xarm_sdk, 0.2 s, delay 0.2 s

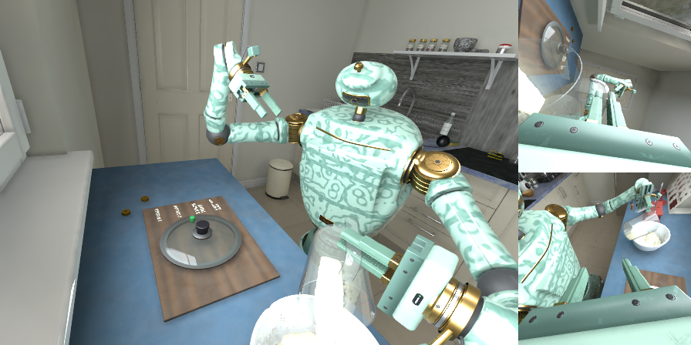R 415 -134 406, -13 81 -57, 99 16 1, 62. L 586 219 289, -2 -100 3, 4 2 100, 10. Base. Camera 912 311 526, -67 -61 -42, -71 69 12
right.set_servo_cartesian([414.7, -133.7, 406.4, 179.3, -55.0, 99.8])
right.set_gripper_position(476)
left.set_servo_cartesian([585.6, 219.2, 289.2, 88.5, 2.0, -1.2])
left.set_gripper_position(74)
base.move(0.0, 0.0, 0.0)

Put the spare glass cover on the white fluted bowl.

right.set_servo_cartesian([414.7, -133.7, 406.5, 179.3, -55.0, 99.8])
left.set_servo_cartesian([621.3, 239.1, 293.8, 81.7, 12.6, -1.8])
left.set_gripper_position(0)
base.move(-0.1, -0.1, 0.0)
